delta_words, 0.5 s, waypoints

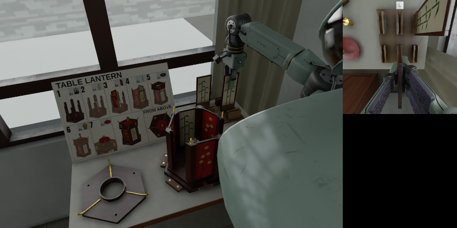R 225 509 835, 0 100 0, -29 0 96, 4. Base. Camera 653, -3 62 79, 100 4 0

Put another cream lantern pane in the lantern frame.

R left 4 up 131 near 27 ccw 9 close 4 B500500500
